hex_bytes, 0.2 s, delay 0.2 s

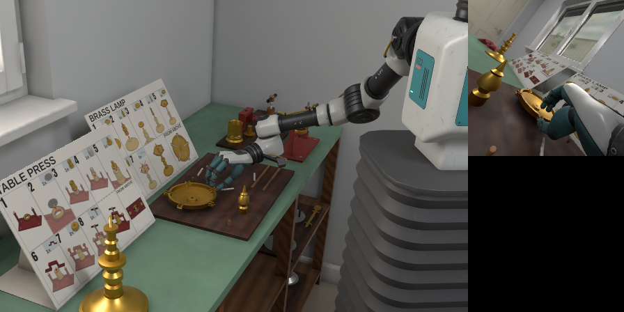R -13 785 1509, -55 76 -34, -65 -65 -41, 21, tips 16 30 123, 23 65 125, 6 67 125, -10 40 65, -21 39 59. Base. Camera 834, 2 41 91, 100 -5 0

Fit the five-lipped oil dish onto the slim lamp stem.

80680E83B800800800C0E7F27B081580882480380081580A8008008007FD803810800800800
